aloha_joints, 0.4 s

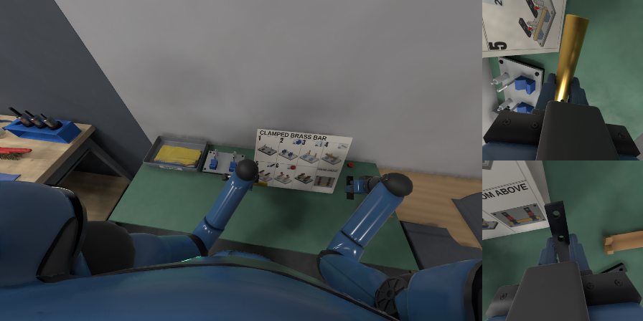R joints 34 11 115 12 -107 -28, 481 -427 964, 36 0 -93, 1 -100 0, 23. L joints -31 6 119 -10 -110 -64, 457 34 953, 30 0 -95, -95 0 -30, 24. Torso joints 705. Base. Head 9 54. Camera 103 12 1621, 57 9 -81, 15 -99 0
[-0.535, 0.112, 2.073, -0.168, -1.912, -1.112, 0.26, 0.587, 0.184, 1.999, 0.216, -1.865, -0.496, 0.25, 0.705, 0.000, 0.000, 0.000, 0.150, 0.950]

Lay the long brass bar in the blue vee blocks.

[-0.541, 0.114, 2.078, -0.172, -1.918, -1.110, 0.00, 0.592, 0.183, 2.000, 0.220, -1.865, -0.500, 0.00, 0.706, 0.010, 0.104, 0.000, 0.150, 0.950]
